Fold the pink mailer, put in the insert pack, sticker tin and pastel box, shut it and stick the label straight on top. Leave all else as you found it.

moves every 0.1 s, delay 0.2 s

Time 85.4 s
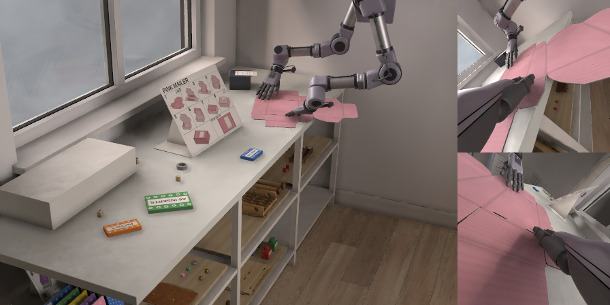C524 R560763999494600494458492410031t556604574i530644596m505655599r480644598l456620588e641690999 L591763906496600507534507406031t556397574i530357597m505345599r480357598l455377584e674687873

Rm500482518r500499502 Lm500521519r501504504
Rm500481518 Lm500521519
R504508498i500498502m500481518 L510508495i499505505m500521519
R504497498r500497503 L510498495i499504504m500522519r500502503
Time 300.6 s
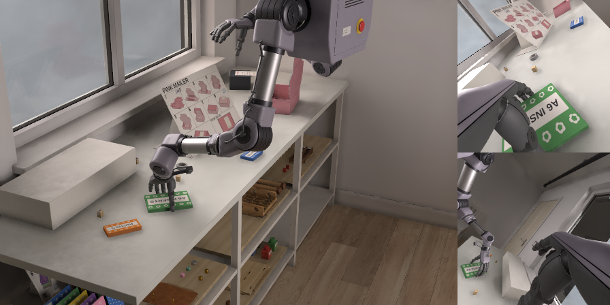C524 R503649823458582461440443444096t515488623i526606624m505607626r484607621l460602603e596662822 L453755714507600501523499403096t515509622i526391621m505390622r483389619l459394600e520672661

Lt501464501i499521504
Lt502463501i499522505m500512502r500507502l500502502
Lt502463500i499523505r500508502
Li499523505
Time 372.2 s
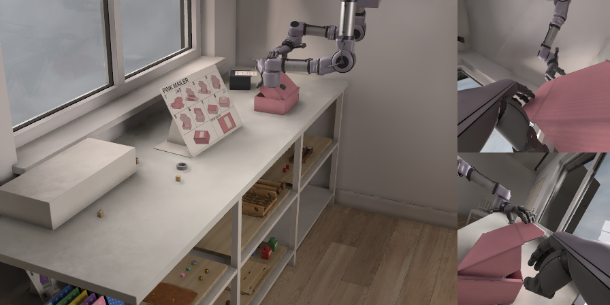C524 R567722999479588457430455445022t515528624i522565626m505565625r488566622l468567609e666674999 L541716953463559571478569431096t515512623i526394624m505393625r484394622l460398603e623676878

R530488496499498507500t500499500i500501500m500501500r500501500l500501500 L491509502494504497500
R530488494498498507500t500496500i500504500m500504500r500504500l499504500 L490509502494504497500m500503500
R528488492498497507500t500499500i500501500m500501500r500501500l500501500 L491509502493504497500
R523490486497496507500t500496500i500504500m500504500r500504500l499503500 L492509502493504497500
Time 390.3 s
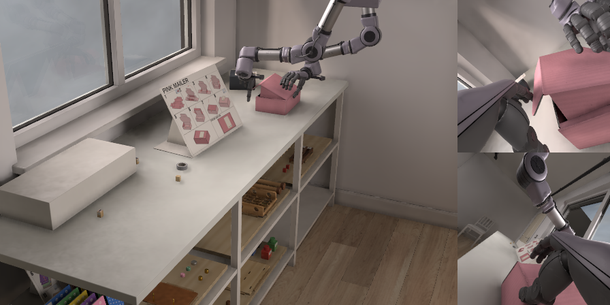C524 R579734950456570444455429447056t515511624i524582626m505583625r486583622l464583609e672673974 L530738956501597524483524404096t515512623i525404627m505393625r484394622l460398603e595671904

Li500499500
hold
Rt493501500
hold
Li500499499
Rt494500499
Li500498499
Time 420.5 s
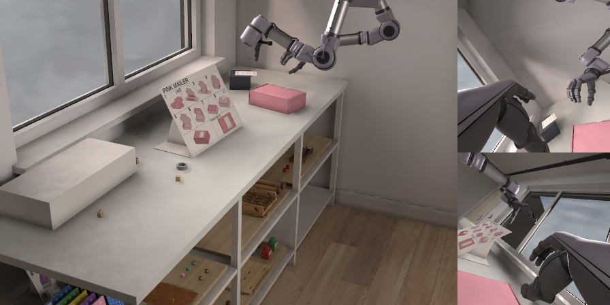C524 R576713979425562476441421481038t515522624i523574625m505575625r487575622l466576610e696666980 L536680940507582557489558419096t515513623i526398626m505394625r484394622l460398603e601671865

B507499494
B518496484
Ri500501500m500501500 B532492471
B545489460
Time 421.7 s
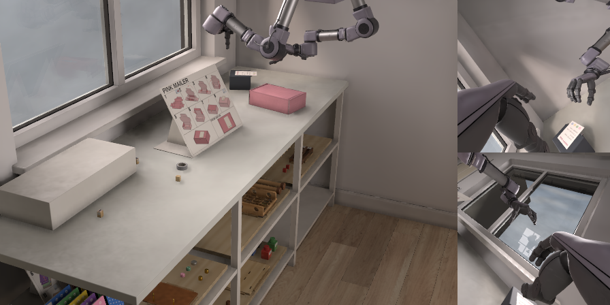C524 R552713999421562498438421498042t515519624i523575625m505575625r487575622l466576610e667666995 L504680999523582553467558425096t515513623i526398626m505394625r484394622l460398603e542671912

B515496486
hold
hold
hold
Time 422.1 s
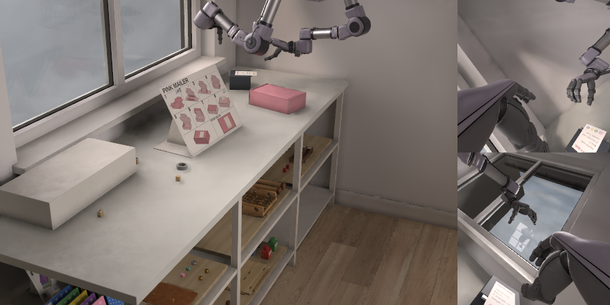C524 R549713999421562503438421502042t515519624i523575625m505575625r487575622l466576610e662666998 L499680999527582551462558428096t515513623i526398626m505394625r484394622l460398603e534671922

hold
hold
hold
R501516500500500503500t500502500i500498500m500498500r500498500l500499500
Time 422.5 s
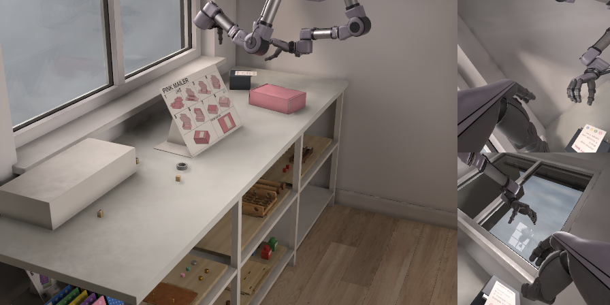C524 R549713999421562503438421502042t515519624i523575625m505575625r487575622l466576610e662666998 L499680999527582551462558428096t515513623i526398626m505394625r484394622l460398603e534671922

R502532500500500505500t500503500m500499500r500495500l501496500
R503541502500501506500t500507499i500496499m500498499l501495500
R502540502500501506500t500501500i500497500m500497500r500498500l500499500
R499537501500500507500t500503500i500496500m500495500r500497500l500498500
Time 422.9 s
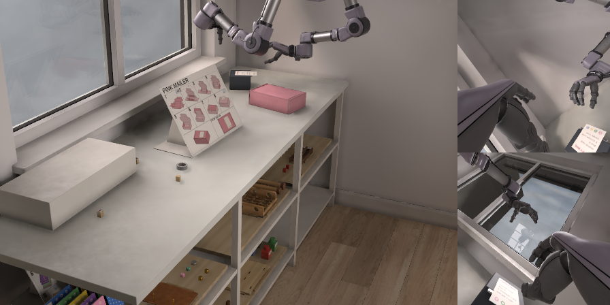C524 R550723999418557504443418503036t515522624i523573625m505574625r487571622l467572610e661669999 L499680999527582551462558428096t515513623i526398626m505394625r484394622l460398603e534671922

R495533501501500508500t500502501i500496501r500495500l501496500
R490525502501500508500i500495500m500495500
R486518501500500506500t500503500i500495500m500495500r500497500l501495500
R485509501t500501500i500498500m500500501
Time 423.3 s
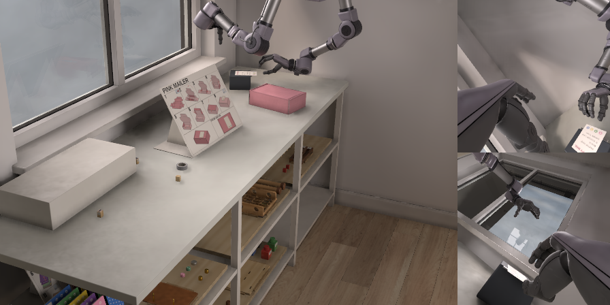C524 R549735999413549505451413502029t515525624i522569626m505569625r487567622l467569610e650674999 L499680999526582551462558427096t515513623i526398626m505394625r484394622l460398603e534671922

R485504500t500506499i500497499m500500499r500498500
R486501500t500501500i500499500m500498500l500499500
R486500501500500500500t500503500i500499500
Rt500502500i500498500m500499500
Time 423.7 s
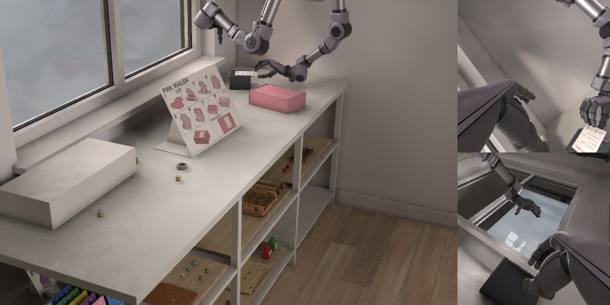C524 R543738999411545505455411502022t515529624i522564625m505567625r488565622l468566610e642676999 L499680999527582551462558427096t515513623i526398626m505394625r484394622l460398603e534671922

R497500500t499500500i500499500m500499500
Rt500501500i500499500m500499500
Ri500499500r500498500l501497500
Rt500500501i500499500r500497500
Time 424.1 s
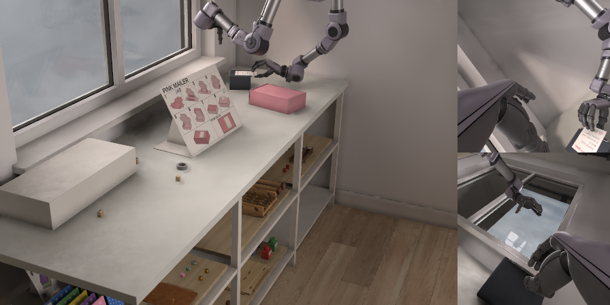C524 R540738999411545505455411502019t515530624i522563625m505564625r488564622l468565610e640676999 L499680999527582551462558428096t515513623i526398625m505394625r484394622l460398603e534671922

Rt500504499i500498499m500499499
Rt500501500i500499500m500499500
Rt500502499
Rt500505499i500499500m500499500
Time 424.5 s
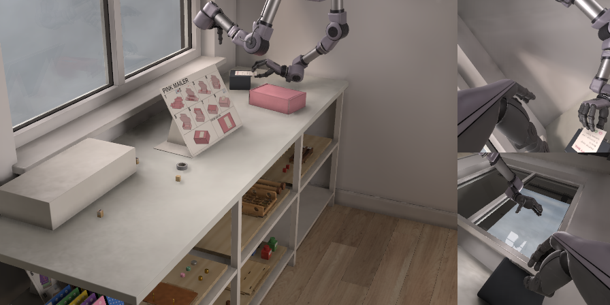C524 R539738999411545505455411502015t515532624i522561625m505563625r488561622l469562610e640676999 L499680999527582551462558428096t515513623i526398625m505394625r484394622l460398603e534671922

Rt500500501i500499500m500499500
Rt500499500
Rt500503499i500497500m500498500r500497500l501497500
Rt500502500i500498500m500498500
Rt500499500i500501500m500501500
Rt500502500i500499500m500499500
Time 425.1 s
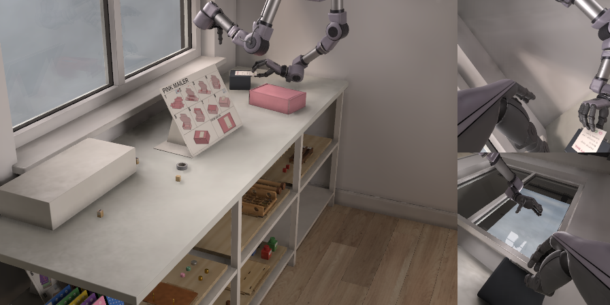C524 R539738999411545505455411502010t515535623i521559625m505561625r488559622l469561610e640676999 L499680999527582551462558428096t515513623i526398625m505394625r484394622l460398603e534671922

Rt500499500i500499500
Ri500501500m500500501
Rt500503499i500498499m500499499
Rt501508498i500496499m500498499
hold
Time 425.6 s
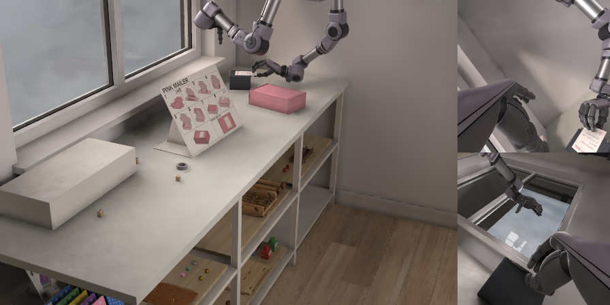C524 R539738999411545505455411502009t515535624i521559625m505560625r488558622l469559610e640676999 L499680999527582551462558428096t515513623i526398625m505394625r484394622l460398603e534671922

hold
Rr500496500l501496500
Rm500499500
hold
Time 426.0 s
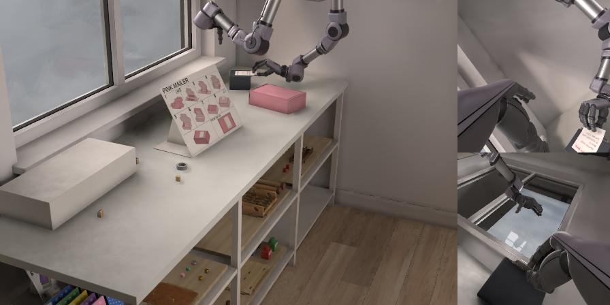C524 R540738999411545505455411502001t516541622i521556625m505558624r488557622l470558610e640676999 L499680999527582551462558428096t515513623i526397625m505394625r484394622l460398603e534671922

Ri500498499r500498500
R500499500r500498499l500499500
R502495500t500503499
R504491500i500498500
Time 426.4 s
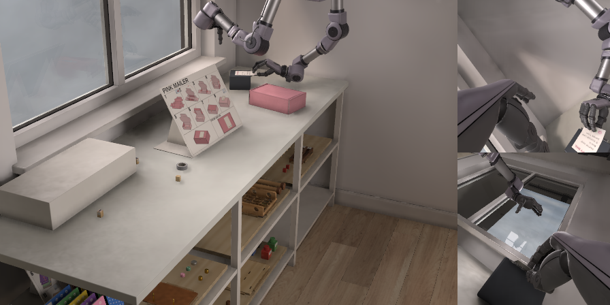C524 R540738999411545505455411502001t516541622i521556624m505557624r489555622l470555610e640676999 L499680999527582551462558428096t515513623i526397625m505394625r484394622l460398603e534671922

R508488500
R510485499
R510480499m500499500
R510477499l500499500
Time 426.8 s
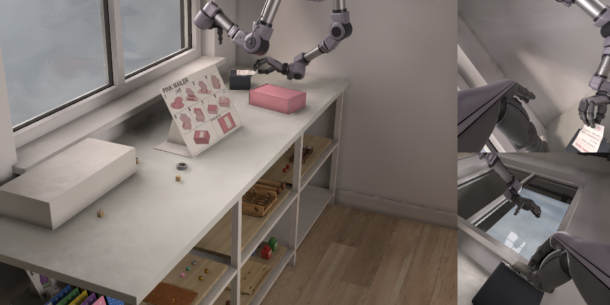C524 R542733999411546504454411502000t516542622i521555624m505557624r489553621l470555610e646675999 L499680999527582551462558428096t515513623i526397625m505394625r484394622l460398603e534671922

R510471500
R508466500
R505461500
R504461499
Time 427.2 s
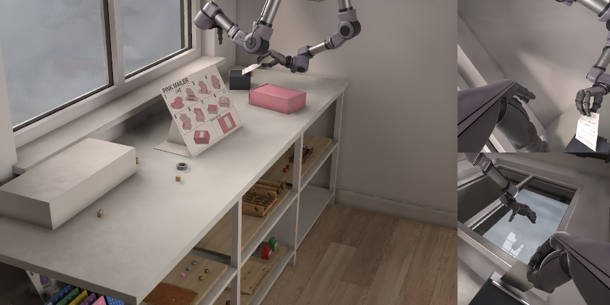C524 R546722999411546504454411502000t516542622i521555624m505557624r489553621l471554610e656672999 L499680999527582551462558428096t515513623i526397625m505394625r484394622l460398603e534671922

R503474500
R501491500i500498500
hold
Rt500502500i500498499
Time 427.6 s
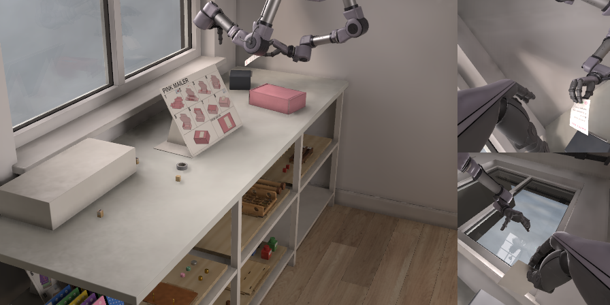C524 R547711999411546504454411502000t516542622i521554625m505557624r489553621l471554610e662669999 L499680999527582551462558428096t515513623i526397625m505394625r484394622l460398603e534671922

R499500500500499500500t500503500m500499500 L501503498499500500500
R493499499500493500500 L503518489496502502500
R486499498500486500500l500499500 L506536478492504504500
R482499498500482500500i500497499 L507545472490504504500
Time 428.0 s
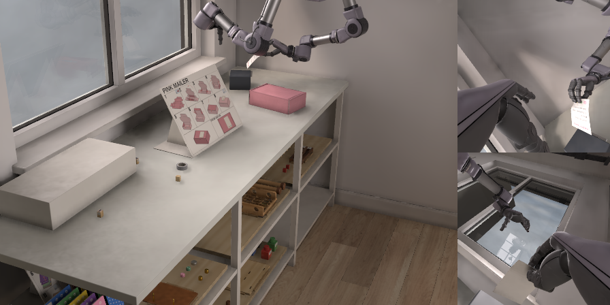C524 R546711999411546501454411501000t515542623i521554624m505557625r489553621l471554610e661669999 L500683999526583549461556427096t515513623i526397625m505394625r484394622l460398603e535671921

R482500498500481500500t501503499m500498499 L508547470489504504500
R482500499500480500500 L508547470489505505500
R482499499500481500500 L507543473489505505500
R481499499500481499500m500499500 L505528483493503503500
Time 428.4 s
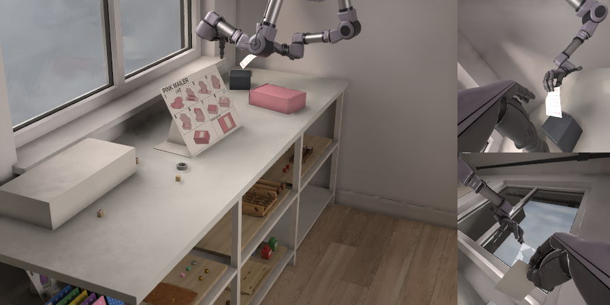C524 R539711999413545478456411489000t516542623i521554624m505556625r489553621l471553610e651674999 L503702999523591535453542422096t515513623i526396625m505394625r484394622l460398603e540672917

R483499498500482499500 L502510494497501501500
R489499499500488500500
L499499500
hold
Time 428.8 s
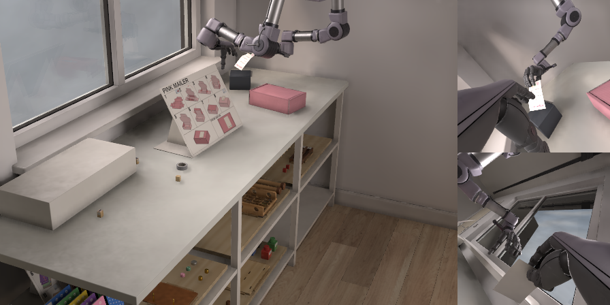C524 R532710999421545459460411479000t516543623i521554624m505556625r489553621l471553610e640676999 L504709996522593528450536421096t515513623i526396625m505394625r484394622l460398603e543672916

R500500499
B499500501
B493501507
B481502519
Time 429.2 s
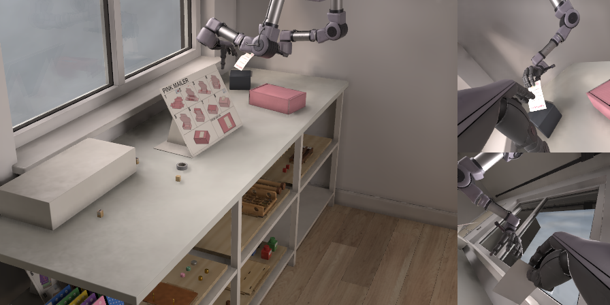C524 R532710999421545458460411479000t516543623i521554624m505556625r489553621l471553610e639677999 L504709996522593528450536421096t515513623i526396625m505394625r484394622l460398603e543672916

B467502533
B454502546
B445502555
B438502562
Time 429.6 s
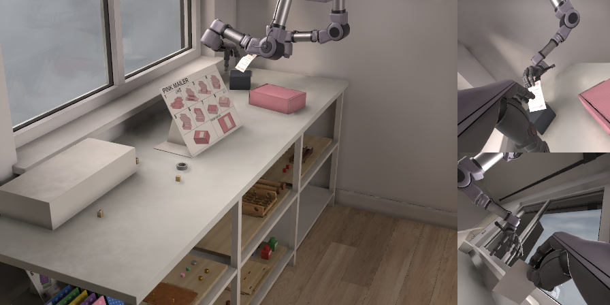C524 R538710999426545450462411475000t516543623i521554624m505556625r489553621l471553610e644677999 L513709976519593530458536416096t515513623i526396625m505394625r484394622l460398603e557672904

B434502566
B434502565
B436502563
B444502556
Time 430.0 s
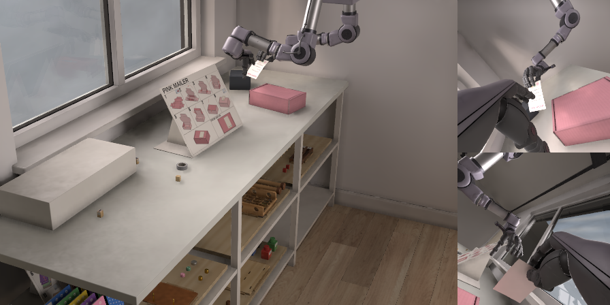C524 R550710991435545439467411469000t516543623i521554624m505556625r489553621l471553610e657677999 L533709946514593533473536411096t515513623i526396625m505394625r484394622l460398603e591672880

B453502548
B466502535
B479501522
Rm500498499
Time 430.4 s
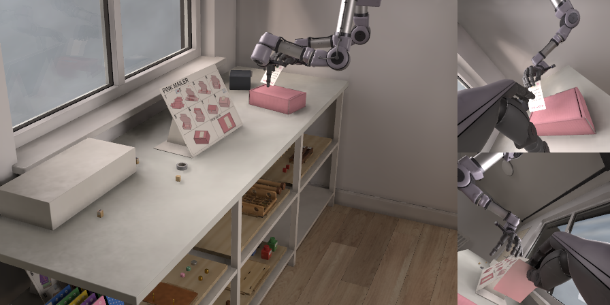C524 R565710971444545431471411465000t516543623i521554624m505556625r489553621l471553610e668677999 L554709924509593535485536408096t515513623i526396625m505394625r484394622l460398603e620672867

hold
hold
L500500500
hold
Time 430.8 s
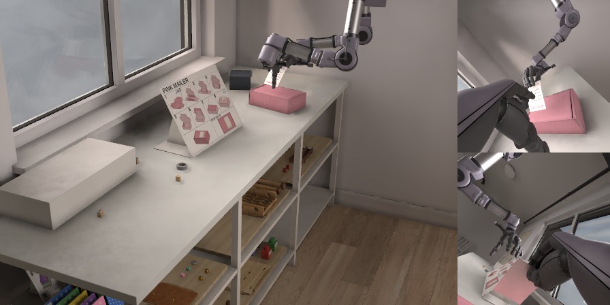C524 R566710970445545430472411464000t516542623i521554624m505556625r489553621l471553610e668677999 L555709923508593535487536408096t515513623i526396625m505394625r484394622l460398603e623672866

hold
R502514500499501498500t501504499i500497500 L501506504
R504526499497502496500 L502512507
R504526500i500497499l500499500 L503515510
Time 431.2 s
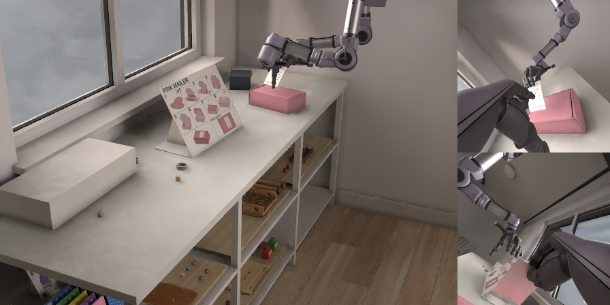C524 R566712970445546430471411465000t516543623i521555625m505556625r489553621l471553610e668677999 L556710923508593535487536407096t515513623i526396625m505394625r484394622l460398603e624672867

R502519500499501499500i500496499 L502514509
R501513503502501498500 L502514509
R503512504504500497500 L502514509
R504511505506500495500t500505499m500498500l500499500 L503515510
